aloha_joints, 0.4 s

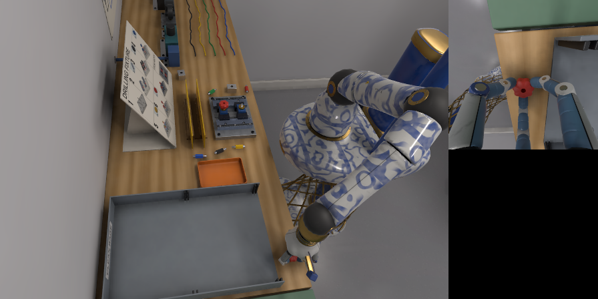R joints -92 52 -44 104 50 46 56, 292 401 21, 0 0 -100, 82 -57 0, 29, tips 0 -22 145, 19 11 146, -20 12 146. Torso joints 590. Base. Camera 607 651 910, -16 -59 -79, -98 17 7
[-1.614, 0.908, -0.770, 1.816, 0.877, 0.801, 0.983, 0.20, 0.000, -0.022, 0.145, 0.019, 0.011, 0.146, -0.020, 0.012, 0.146, 0.590, 0.000, 0.000, 0.000]

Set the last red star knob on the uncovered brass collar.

[-1.625, 0.802, -0.808, 1.883, 0.800, 0.816, 0.908, 0.10, 0.000, -0.001, 0.135, -0.008, -0.004, 0.129, 0.006, -0.003, 0.130, 0.590, 0.000, 0.000, 0.000]
